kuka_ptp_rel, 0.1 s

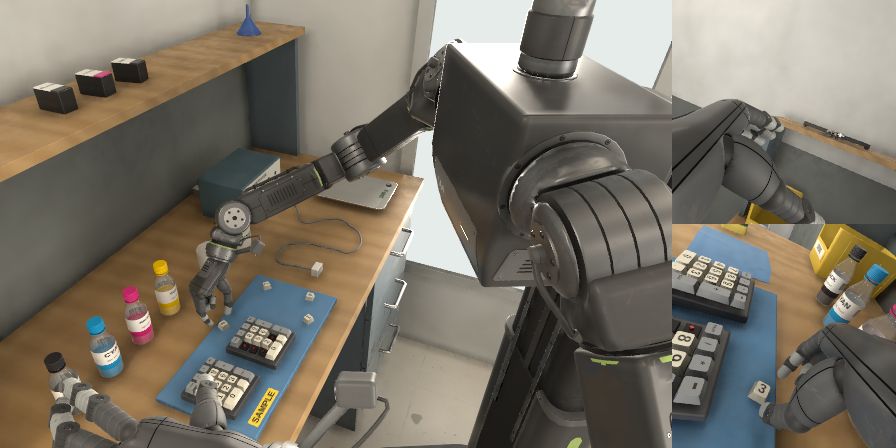R joints 27 39 -46 77 78 -47 -28, 499 -177 35, -17 19 -97, 74 68 0, 18, tips 13 18 104, 13 60 105, 5 37 63, -8 34 55, -18 33 50. L joints -17 37 31 133 82 -35 34, 446 283 423, 51 -82 -27, -82 -38 -42, 81, tips 13 10 103, 18 -89 104, 3 -89 105, -11 -90 102, -24 -88 86. Torso joints 847. Base. Camera 323 513 732, -7 -82 -57, -100 6 3

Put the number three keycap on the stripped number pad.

R: PTP_REL {A1 -0.15, A2 -0.21, A3 -0.19, A4 -0.05, A5 -0.34, A6 0.05, A7 0.30}
R: GRIP(10.4)
R: SET_thumb({thumb_x 0.5, thumb_y 1.5, thumb_z 0.0})
R: SET_index({index_x 0.4, index_y -1.2, index_z 0.0})
